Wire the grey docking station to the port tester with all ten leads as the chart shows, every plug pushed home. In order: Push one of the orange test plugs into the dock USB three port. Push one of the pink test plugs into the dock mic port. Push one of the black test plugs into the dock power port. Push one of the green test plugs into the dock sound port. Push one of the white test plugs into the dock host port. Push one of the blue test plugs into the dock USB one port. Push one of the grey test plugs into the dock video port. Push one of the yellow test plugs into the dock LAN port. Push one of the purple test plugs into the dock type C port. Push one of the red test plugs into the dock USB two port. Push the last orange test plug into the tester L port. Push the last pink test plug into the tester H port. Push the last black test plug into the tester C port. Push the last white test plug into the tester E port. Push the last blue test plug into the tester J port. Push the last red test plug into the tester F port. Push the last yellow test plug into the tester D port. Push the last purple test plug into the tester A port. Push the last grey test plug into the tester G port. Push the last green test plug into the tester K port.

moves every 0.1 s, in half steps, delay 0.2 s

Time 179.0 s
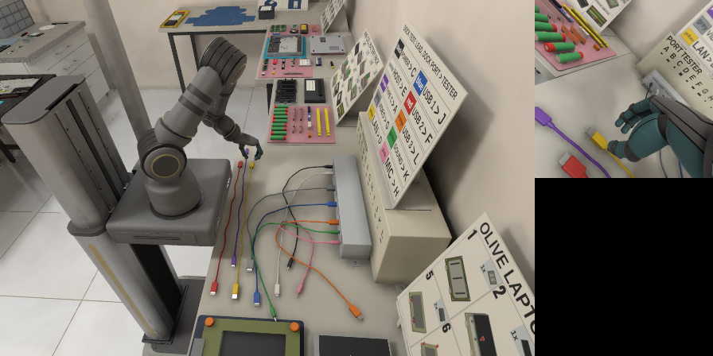C542 R482680479500600505600500494021t513523604i520556605m505556605e477573430

R503498498
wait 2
R499522503500502500500
R499544506
R499562506500502500500
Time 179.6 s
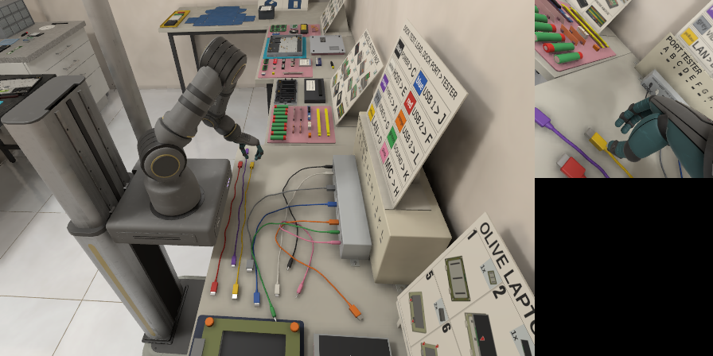C542 R482680479500600505600500494021t513523604i520556605m505556605e477573430

R501560502500502500500
R499542498
hold
hold
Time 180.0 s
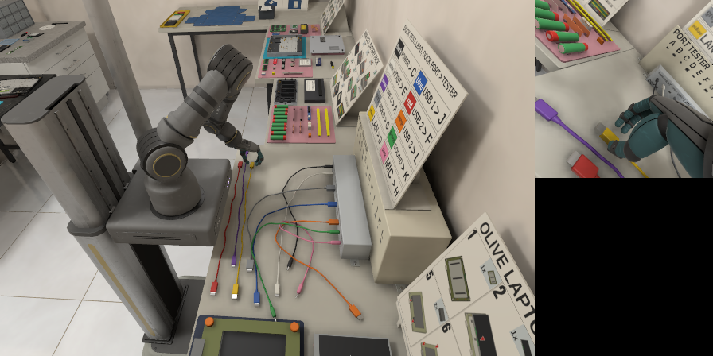C542 R482689480500600505600500493021t513523604i520556605m505556605e480580436

Rt500503500i500498500m500498500
Rt500505500i500495500m500496500
hold
Rt500505500i500495500m500496500
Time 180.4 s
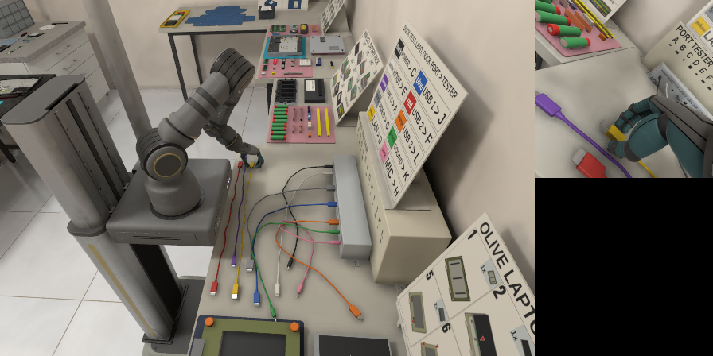C542 R482691480501600505600500493020t513523604i520556605m505556605e481582437

Rt500505500i500495500m500496500
Rt500505500i500495500m500496500
Rt500501500i499500500m500496501
Rt501507498i499497499m500499499
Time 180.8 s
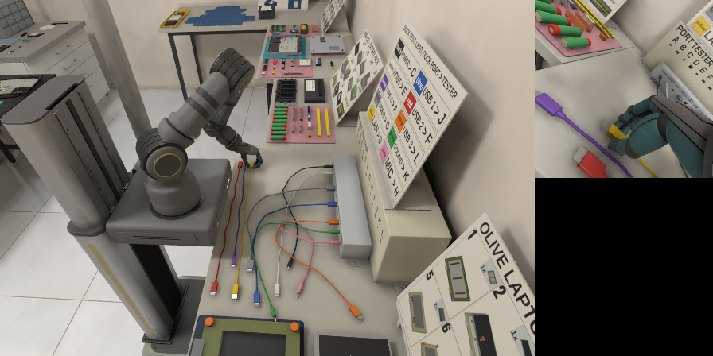C542 R482691480500600505600500493012t513526605i521550606m505551605e481582437

Rt501516494i498493497m500496497
Rt502523491i498490496m499493496
Rt502523491i498489496m499491496
hold
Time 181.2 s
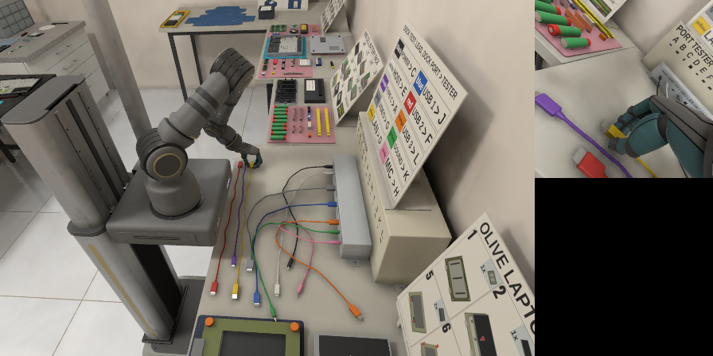C542 R482691480500600505600500493010t513527605i520549606m505550605e481582437

hold
R506474494500512500500
R511450488500522500500e493472474
R520440483500534500500
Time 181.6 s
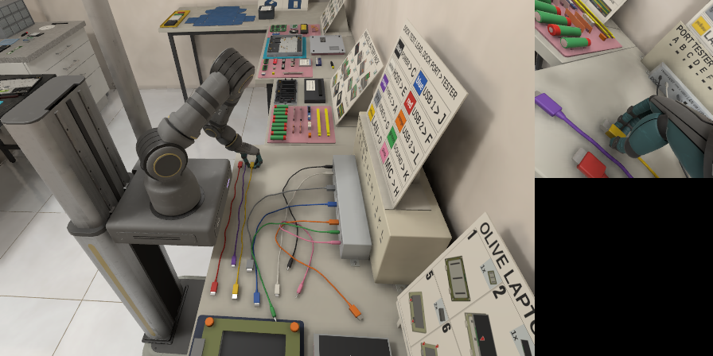C542 R482691480500600505600500493009t512528604i520549605m505550605e481582437

R525450477500538500500
R532466472500544500500
R538476466500546500500
R545480462498548501500
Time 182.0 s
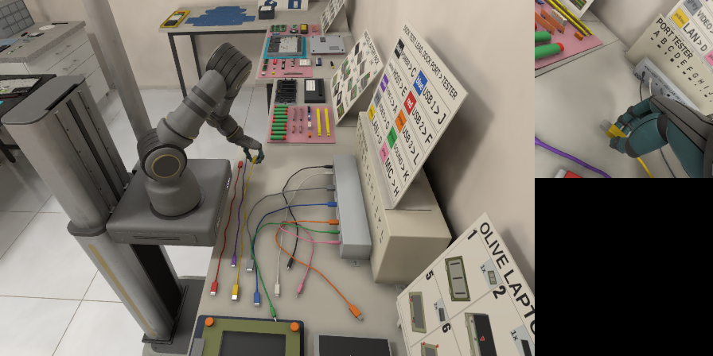C542 R485682477501600505596500474009t512528604i520549606m505550605e480577432

R549480457498548501500
R549480457500548500500
R550482456500548500500
R550482456500548500500
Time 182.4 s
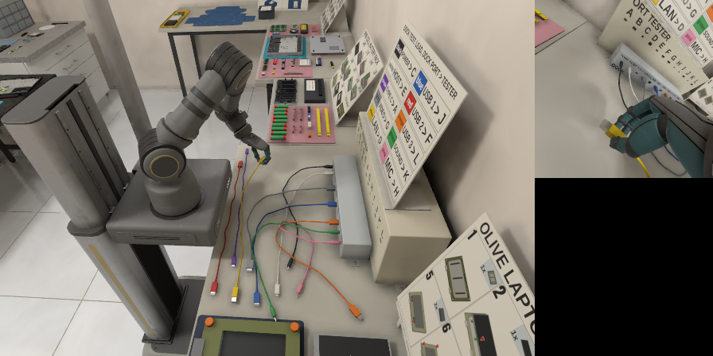C542 R493679471502600504585500447008t512528604i520549606m505550605e480575429

R550484456500546500500
R550484456499546498500
R550486456499548498500
R549488457500548500500
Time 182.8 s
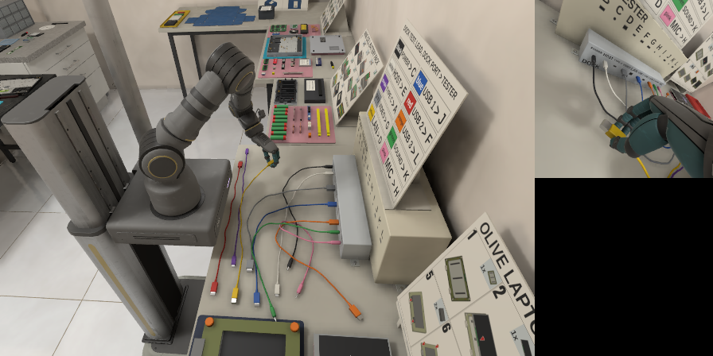C542 R501676464503600504567500426008t512528604i520549606m505550605e481574424

R551490453500548500500
R562490444500548500500
R575492431500548500500
R588494418500548500500
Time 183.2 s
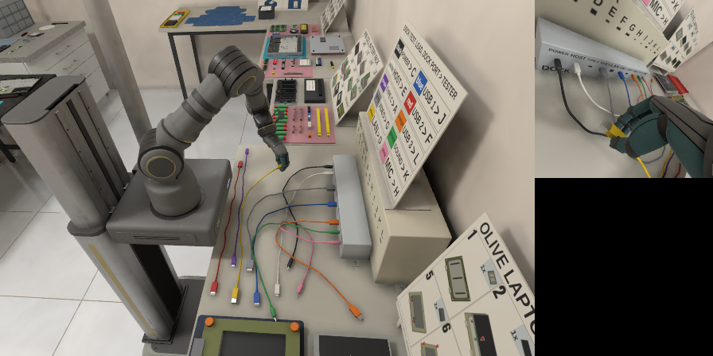C542 R510674456505600502543500410008t512528604i520549606m505550605e483575421

R591498413500546500500
R593502412500546500500
R588506415500546500500
R578516429499538498500
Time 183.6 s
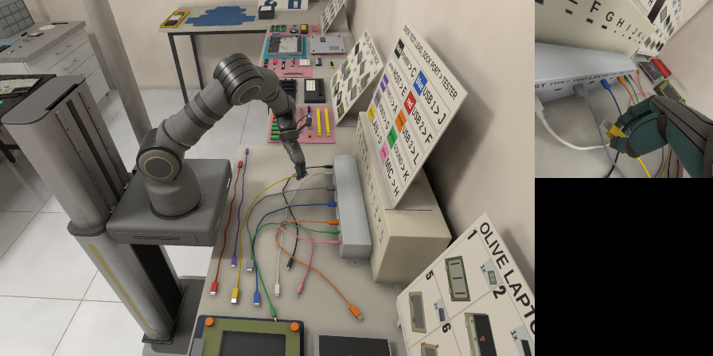C542 R526674441505600501513500401008t512528604i520549606m505550605e488578413

R564526447499528498500
R548542467499516498500
R534550483
R521540492
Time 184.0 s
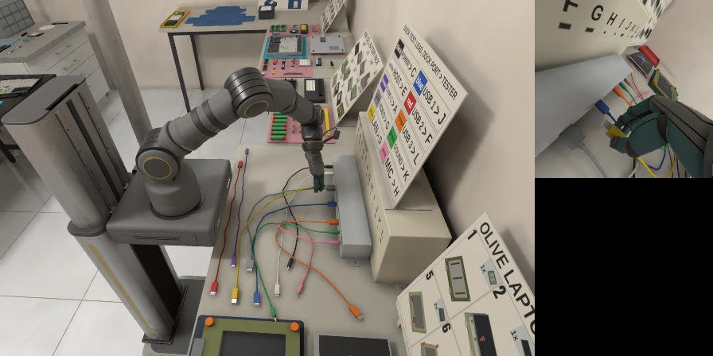C542 R537677432505600499494500400008t512528604i520549606m505550605e491583411

hold
hold
hold
hold
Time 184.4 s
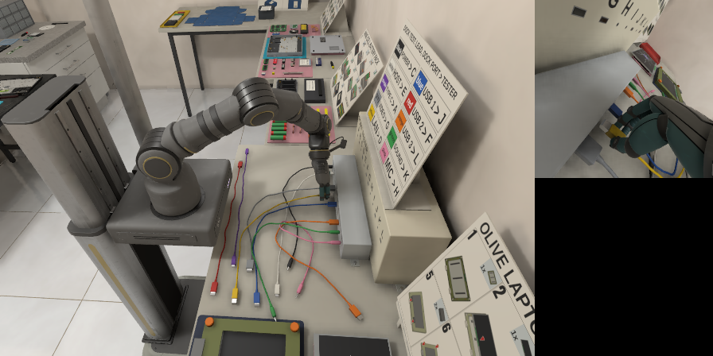C542 R541683430505600499492500400008t512528604i520549606m505550605e495589411

hold
R498500501t503520492i497488495m500490495
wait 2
R499498498
R499498498
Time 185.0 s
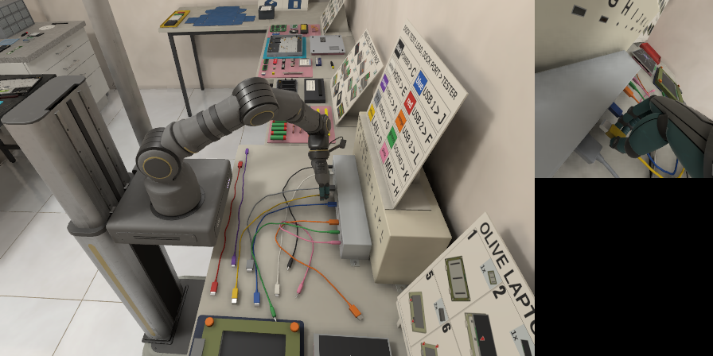C542 R541683430505600499492500400008t512528604i519549605m506550605e495589412

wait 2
R503502501497516499500
R506504501497528499500
R510504501497528499500
R515502498
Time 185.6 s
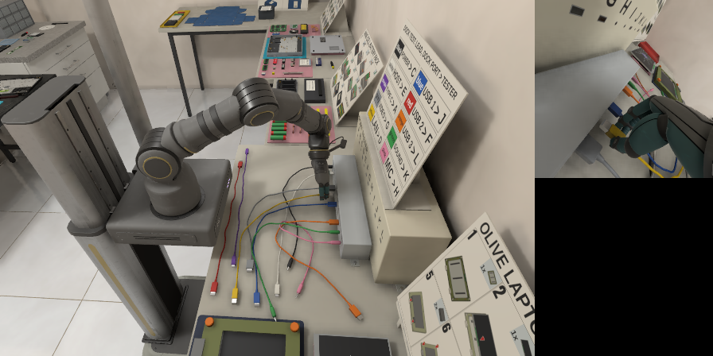C542 R541683430505600498488499401008t512528604i519549605m506549605e495589412

R515500498
R513500499499500498500
R508500502499498498500
R506500506499496498500
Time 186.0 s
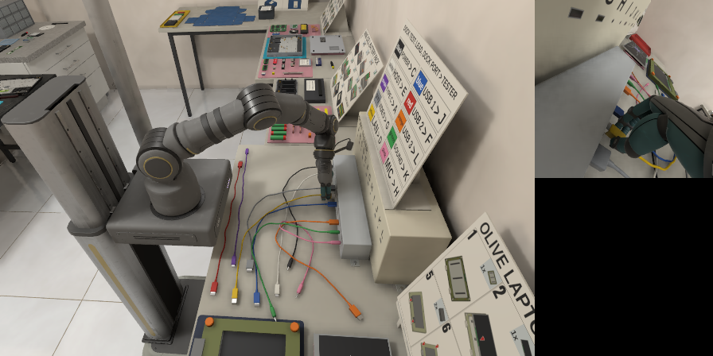C542 R543683430505600497478498402008t512528604i519549605m506549605e496593413

R503500501500492500500
R504500495502490499500
R505500492501488497500
R507500493501490497500
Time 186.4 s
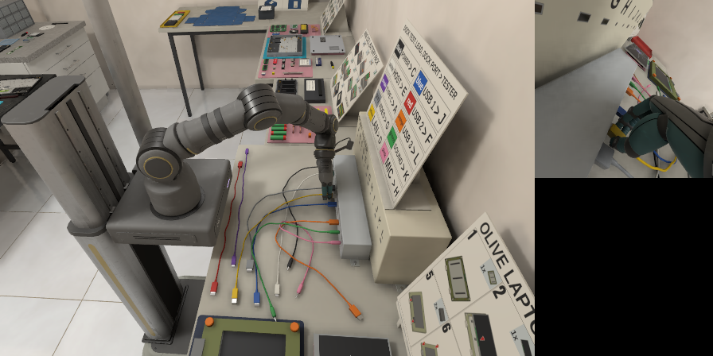C542 R544684431506600496481498402008t513528604i519549605m506549604e496594414

hold
hold
hold
R508498497500498500500t503524490i499487495m499489494
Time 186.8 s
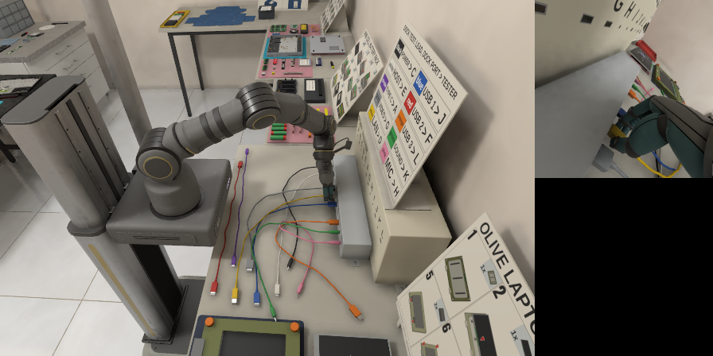C542 R544684430507600497486498401008t512528604i519549605m506549605e496593413

R510498496t504527488i498485494m498487493
R512498497499500498500
R512498497501502497500
R512500500501504497500t505528487m501488494
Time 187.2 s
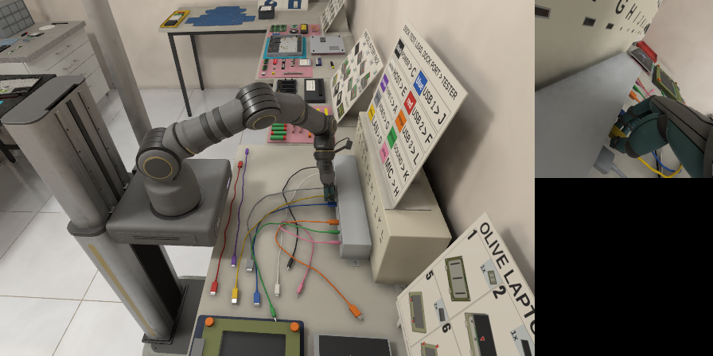C542 R545684430507600497487498401008t512528604i519549605m504549604e496593413

R513500499501504497500
R513500499
R516500499501502497500
R518500498501502497500
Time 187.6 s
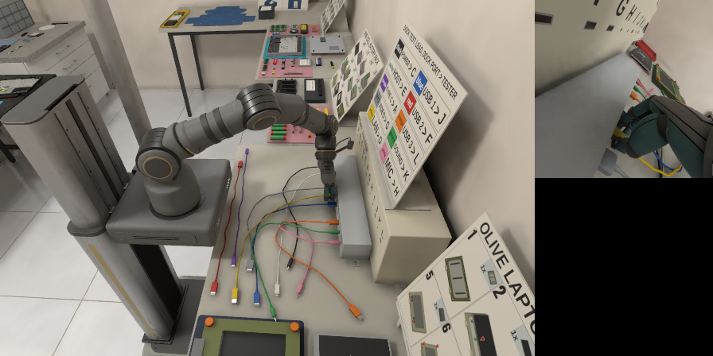C542 R546684430508600497485498401008t510529604i518549605m503549604e496594414

R518500498
R521500499
R522500498
hold
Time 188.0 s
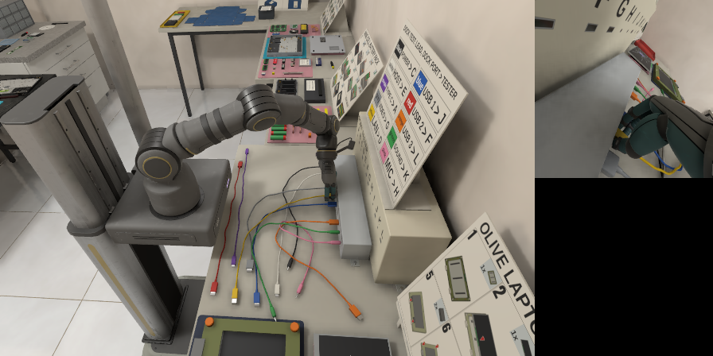C542 R547684430508600497483498401008t509529604i518549605m503550605e497595414

hold
hold
R503500498501494502500
R498498497500488504500t506521491i499488495m501489495
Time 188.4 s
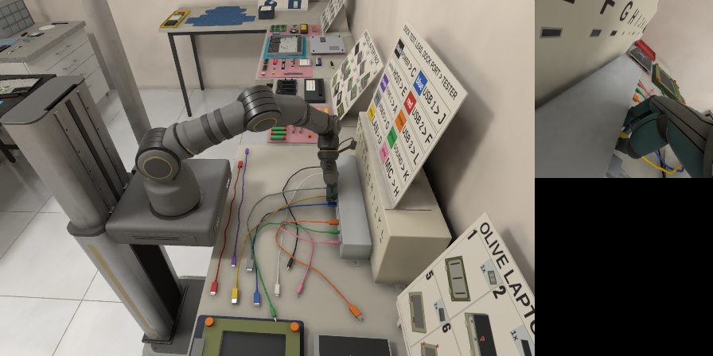C542 R548684430508600497483498401008t507529604i518549606m503550605e497595414

R497498495502488506500t502507498i500496499m501496499
Rt499500500i500501500m500501500
Rt499499500i499502500m500502500
Ri499502500m499503500
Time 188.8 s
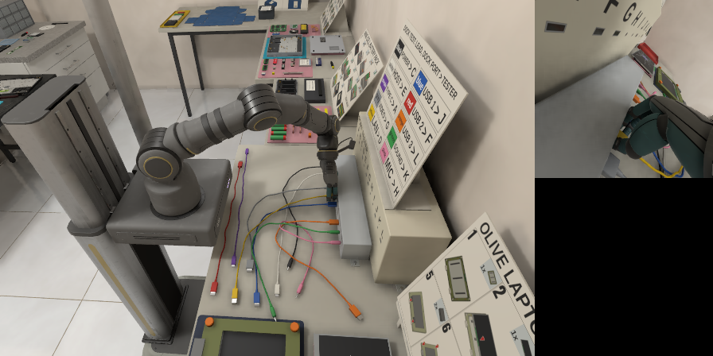C542 R547683430506600497488498401009t509528604i519550606m503550605e497594414

Rt499499499i500502500m499504500
Rt500496500i500505500m500507501
Rt503495500i501504500m501508501
R499500498m502508501
